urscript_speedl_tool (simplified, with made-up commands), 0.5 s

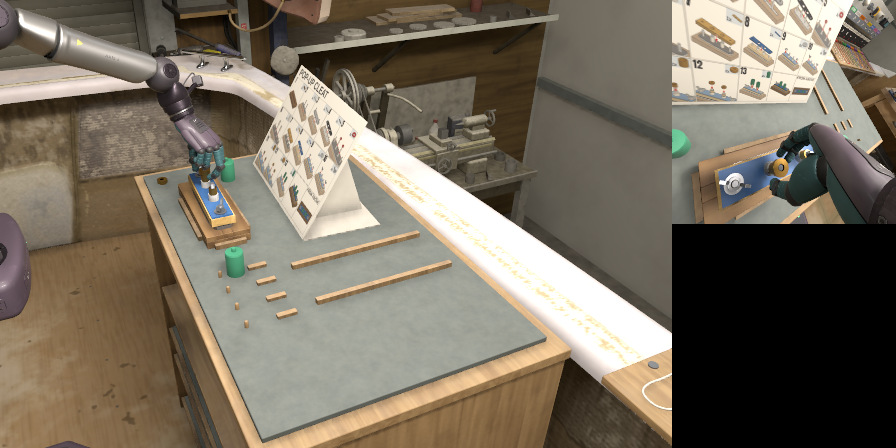R -309 673 1352, -17 98 7, 90 18 -39, 30, tips 15 24 125, 24 69 126, 6 69 126, -10 41 61, -22 40 55. Base. Camera 792, 0 52 85, 100 0 0

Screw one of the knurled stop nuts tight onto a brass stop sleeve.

speedl(in_tool([0.002, -0.001, 0.001, 0.01, -0.35, -1.93]), a=5)
rq_move(176)
set_thumb([0.000, 0.000, 0.000])
set_index([0.000, -0.002, 0.000])
set_middle([0.000, 0.000, 0.000])
set_ring([0.000, -0.001, 0.004])
set_little([0.000, -0.001, 0.005])
set_base([0.000, 0.000, 0.000])
